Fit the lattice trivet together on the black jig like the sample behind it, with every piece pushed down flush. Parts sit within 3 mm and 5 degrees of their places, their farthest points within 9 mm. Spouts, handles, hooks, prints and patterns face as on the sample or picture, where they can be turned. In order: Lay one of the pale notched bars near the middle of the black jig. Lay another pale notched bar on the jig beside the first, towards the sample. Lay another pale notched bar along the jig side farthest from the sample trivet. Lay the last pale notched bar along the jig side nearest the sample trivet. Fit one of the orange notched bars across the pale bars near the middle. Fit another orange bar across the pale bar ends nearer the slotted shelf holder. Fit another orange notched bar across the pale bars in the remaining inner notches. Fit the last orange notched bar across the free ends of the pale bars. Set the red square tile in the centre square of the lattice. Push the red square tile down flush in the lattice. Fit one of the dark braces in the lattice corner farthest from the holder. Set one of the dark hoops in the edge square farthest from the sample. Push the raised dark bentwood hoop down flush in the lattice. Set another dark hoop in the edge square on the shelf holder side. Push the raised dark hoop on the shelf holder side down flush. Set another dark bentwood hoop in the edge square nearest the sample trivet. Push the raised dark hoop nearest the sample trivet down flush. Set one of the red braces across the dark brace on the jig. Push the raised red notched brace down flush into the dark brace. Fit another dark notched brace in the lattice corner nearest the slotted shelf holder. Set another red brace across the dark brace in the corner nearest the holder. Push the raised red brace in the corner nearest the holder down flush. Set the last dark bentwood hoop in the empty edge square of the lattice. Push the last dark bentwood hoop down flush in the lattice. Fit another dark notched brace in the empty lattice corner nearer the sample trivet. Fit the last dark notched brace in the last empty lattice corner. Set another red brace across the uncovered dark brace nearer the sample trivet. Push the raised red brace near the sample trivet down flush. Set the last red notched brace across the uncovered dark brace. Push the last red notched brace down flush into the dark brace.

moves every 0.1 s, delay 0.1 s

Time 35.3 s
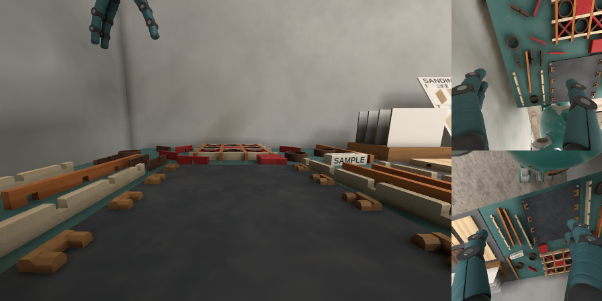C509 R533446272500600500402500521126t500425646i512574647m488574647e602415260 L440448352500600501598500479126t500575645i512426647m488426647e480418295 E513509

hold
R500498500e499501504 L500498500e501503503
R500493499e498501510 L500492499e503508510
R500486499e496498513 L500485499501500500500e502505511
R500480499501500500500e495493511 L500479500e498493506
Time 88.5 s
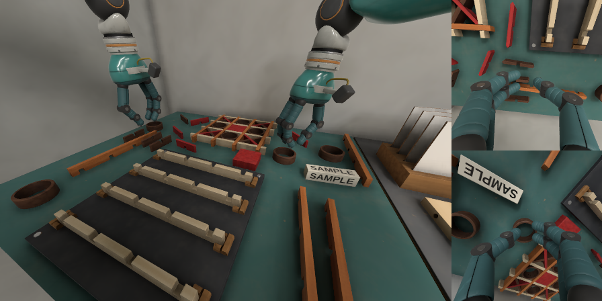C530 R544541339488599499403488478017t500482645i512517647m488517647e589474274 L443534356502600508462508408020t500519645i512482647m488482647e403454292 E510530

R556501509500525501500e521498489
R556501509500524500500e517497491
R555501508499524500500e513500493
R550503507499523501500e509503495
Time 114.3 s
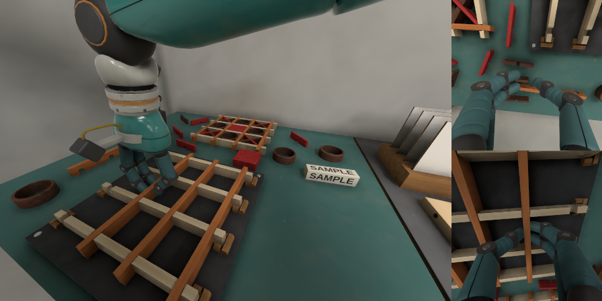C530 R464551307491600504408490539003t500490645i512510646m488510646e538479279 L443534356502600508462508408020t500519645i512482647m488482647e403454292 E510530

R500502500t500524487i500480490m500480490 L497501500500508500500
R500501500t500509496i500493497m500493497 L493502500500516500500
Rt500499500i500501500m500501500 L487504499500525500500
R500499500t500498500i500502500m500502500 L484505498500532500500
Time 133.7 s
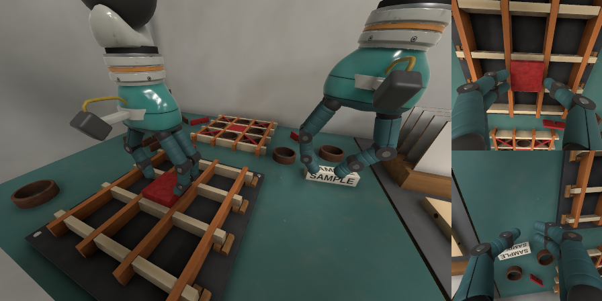C530 R536535302491600504409490539020t500481645i512518647m488518647e606465263 L472543306501600502408500540046t500532646i512469647m488469647e405455293 E510530

Lt500490498i500507499m500507499
Lt500496500i500503500m500504500
Lt500492498i500506499m500507499
Lt500482494i500514496m500515496
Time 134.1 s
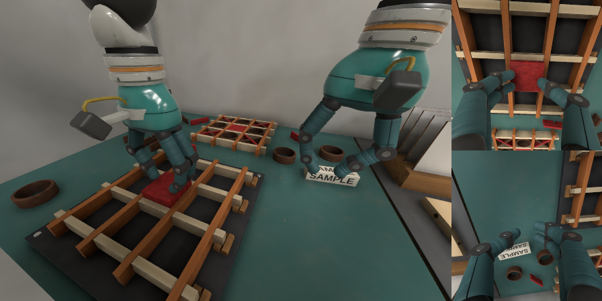C530 R536535302491600504409490539020t500481645i512518647m488518647e606465263 L472543306501600502408500540034t500525645i512473646m488474646e405455293 E510530

Lt500498500i500502500m500502500
Lt500506502i500498501m500497501
hold
L500502500
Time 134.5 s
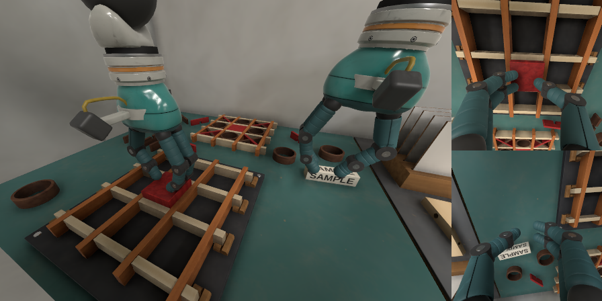C530 R536535302491600504409490539020t500481645i512518647m488518647e606465263 L472543306501600502408500540031t500524645i512476646m488476646e405455293 E510530

L500504500
L500505499
L500505499
L500505500
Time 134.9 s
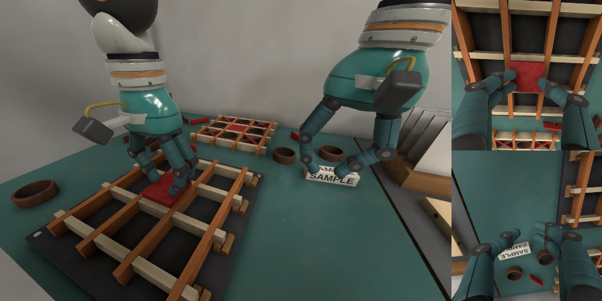C530 R536535302491600504409490539020t500481645i512518647m488518647e606465263 L472544305501600502408500540035t500527645i512475646m488475646e405456293 E510530

L500506500
L500507500
L500506500
L500506500i500499501
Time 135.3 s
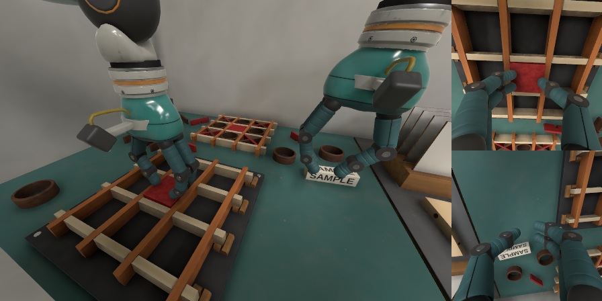C530 R536535302491600504409490539020t500481645i512518647m488518647e606465263 L473546306501600502408500540035t500527645i512475646m488475646e406457294 E510530

L500506500t500499500
hold
hold
hold
Li500498502m500499501
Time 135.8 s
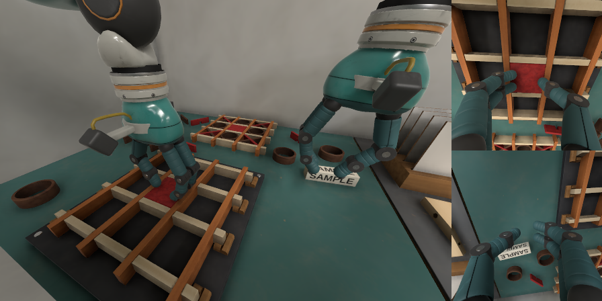C530 R536535302491600504409490539020t500481645i512518647m488518647e606465263 L473547306501600502408500540035t500527646i512476646m488475646e406457294 E510530

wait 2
L499492501t500499500i500504501m500504501
L498481504m500505500e498485497
L492477519501501500500t500501500i500507499m500506500
L485482535500502500500t500499500i500502499m500502499
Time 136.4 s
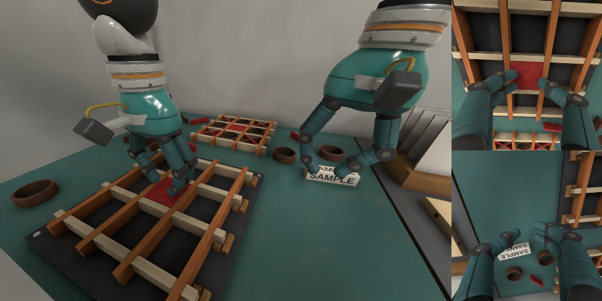C530 R536534302491600504409490539020t500481645i512518647m488518647e606465263 L472541307501600502408500540031t500526646i512478647m488479647e404453292 E510530

L480491546t500485495i500511496m500510496
L479499550499502499500t500497500i500502500m500503500
L478503551t500496501
L478504551500502499500t500501502m500497502
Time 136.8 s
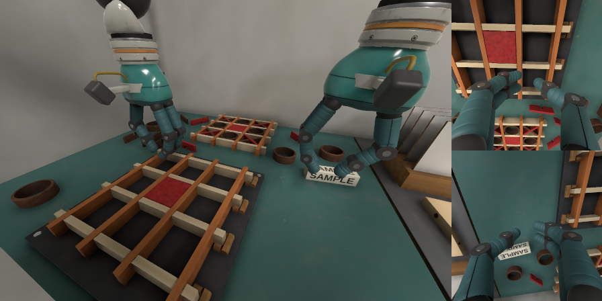C530 R536534302491600504409490539020t500481645i512518647m488518647e606465263 L463538327502600501409501542018t500519644i512485645m488485645e402455291 E510530

L478504551t500488496i500509497m500508497e509510505
L479505551500502499500t500498500i500499500m500499500e514511507
L479505550501502499500i500499501m500499501e518514509
L480508546501502500500m500496502e521518510
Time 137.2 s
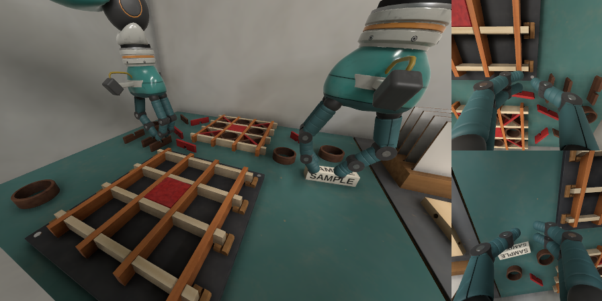C530 R536535302491600504409490539020t500481645i512518647m488518647e606465263 L453540349503600500411503545011t500515644i512487645m488486645e407461295 E510530

L486508534t500502501i500498501
L491510520500501500500
L496507510
hold
